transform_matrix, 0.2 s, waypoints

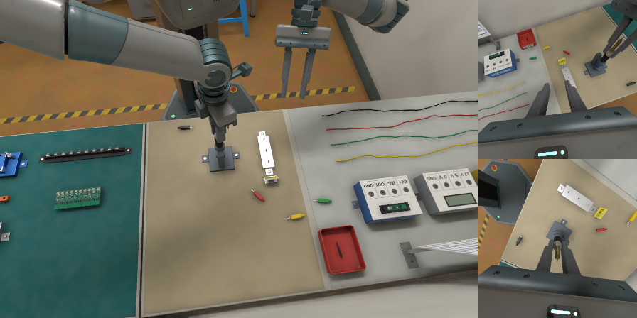R 508 -175 151, 0 0 -100, 100 -2 0, 20. L 524 53 208, 47 -32 -82, -56 -83 0, 40. Base. Camera 856 -319 777, -36 22 -90, 50 87 1
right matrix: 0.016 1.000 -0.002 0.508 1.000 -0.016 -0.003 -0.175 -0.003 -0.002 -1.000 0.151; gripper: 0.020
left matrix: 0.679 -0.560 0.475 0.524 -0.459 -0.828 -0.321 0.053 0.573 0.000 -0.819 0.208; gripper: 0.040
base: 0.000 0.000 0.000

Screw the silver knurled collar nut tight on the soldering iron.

right matrix: 0.558 0.830 0.004 0.508 0.830 -0.558 -0.002 -0.175 0.000 0.004 -1.000 0.150; gripper: 0.000
left matrix: 0.678 -0.560 0.475 0.525 -0.459 -0.828 -0.321 0.053 0.573 0.000 -0.819 0.208
